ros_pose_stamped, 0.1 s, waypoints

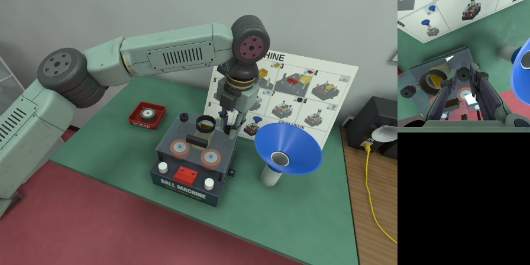R 511 -538 146, 0 0 -100, -71 -70 0, 26. Base. Camera 131 -408 556, 66 -7 -75, -8 -100 3
pose: {position: {x: 0.5105, y: -0.5378, z: 0.1459}, orientation: {x: -0.923, y: 0.385, z: 0.000, w: 0.002}}
gripper: {position: 0.0256}
base: {forward: 0.0000, left: 0.0000, turn_left: 0.000}

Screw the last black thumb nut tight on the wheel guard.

pose: {position: {x: 0.5109, y: -0.5382, z: 0.1460}, orientation: {x: -0.645, y: 0.764, z: -0.001, w: 0.001}}
gripper: {position: 0.0229}
base: {forward: 0.0001, left: -0.0005, turn_left: 0.000}
